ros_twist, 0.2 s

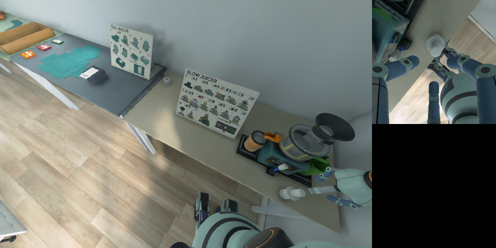R 190 -234 967, -1 1 -100, -99 17 1, 48, tips 0 -34 146, 26 16 146, -27 15 146. Base. Camera 42 226 1462, 52 12 -85, 23 -97 0

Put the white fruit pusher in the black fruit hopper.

twist: {linear: {x: -0.033, y: 0.005, z: -0.154}, angular: {x: 0.01, y: 0.01, z: -0.09}}
gripper: {position: 0.051}
thumb: {thumb_x: 0.000, thumb_y: 0.000, thumb_z: 0.000}
index: {index_x: 0.000, index_y: 0.000, index_z: 0.000}
middle: {middle_x: 0.000, middle_y: 0.000, middle_z: 0.000}
cmd_vel: {linear: {x: 0.000, y: 0.000}, angular: {z: 0.00}}
